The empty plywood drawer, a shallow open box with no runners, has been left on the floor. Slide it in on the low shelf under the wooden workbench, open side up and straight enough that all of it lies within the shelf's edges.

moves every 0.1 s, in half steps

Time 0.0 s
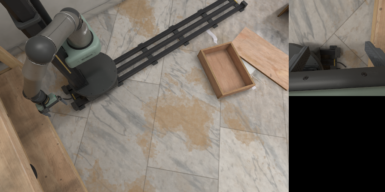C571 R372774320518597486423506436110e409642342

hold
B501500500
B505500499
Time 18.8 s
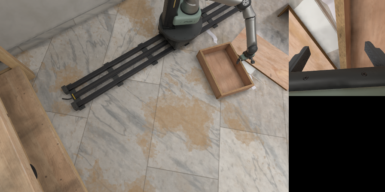C571 R744865466521598507407522469109e696760530

R496588498490500531500
R495588497491502529500
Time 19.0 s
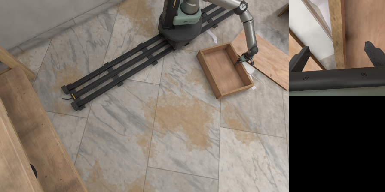C571 R743875466509600503406509469109e695771529

R494578499492500519500
R496564500496500507500
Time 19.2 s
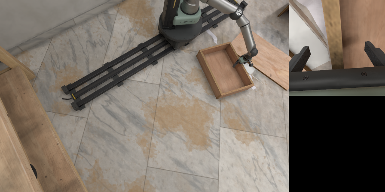C571 R742884466500600500405500469109e692781526

R500546500
R501532498
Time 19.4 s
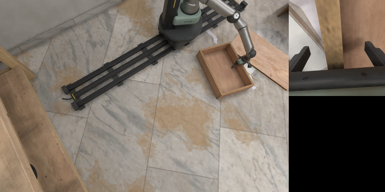C571 R742890466499600500405499469109e689787523

R503516499
hold
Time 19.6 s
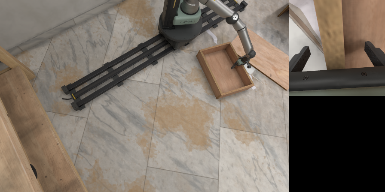C571 R743891465500600500405500469109e688788522

hold
R499506502500500500460
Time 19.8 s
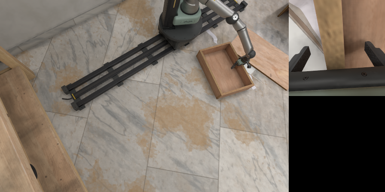C571 R743891465500600500405500469109e688788522

R499506502500500500460
R499506502500500500460
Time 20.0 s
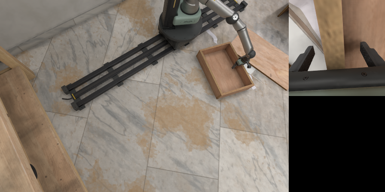C571 R743891465500600500405500469076e688788522

R499506502500500500460
R499506502500500500460
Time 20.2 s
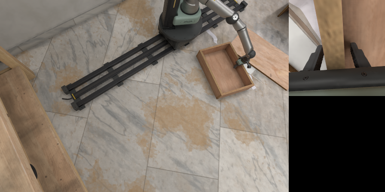C571 R743891465500600500405500469038e688788522

R499506502500500500462
hold
